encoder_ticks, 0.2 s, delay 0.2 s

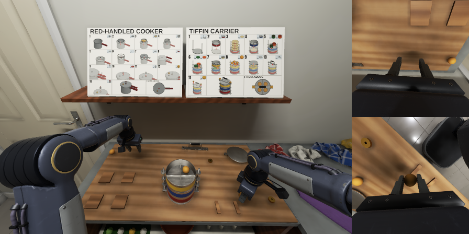R joints 16 5 10 118 -25 57 -37, 351 -289 89, 1 -1 -100, -71 71 -1, 34. L joints -17 31 -20 80 -9 56 -3, 577 231 131, 24 -3 -97, 10 100 -1, 46. Torso joints 435. Base. Head 0 31. Camera 63 0 652, 86 0 -51, 0 -100 0
2229,2101,2166,3393,1760,2700,1631,34,1860,2405,1822,2958,1942,2689,2015,46,435,0,0,2048,2048,2398

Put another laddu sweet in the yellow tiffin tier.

2095,2095,2268,3368,1787,2810,1827,31,1981,2507,1795,2791,1986,2738,2028,47,435,0,0,2048,2047,2400
